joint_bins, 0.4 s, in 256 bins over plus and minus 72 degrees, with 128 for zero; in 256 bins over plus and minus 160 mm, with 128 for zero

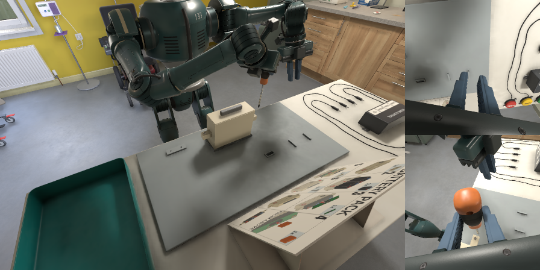R joints 76 3 -56 75 -76 81 -51, 429 153 286, -32 71 -62, 88 46 7, 31. L joints 102 75 -92 124 -97 90 -151, 415 327 210, 27 8 -96, 30 94 17, 17. Torso joints 437. Base. Camera 865 -293 571, -65 30 -70, 45 89 -3

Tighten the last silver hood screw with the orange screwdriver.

126 129 128 129 128 128 128 0 128 128 128 128 128 128 128 40 128 128 128 128
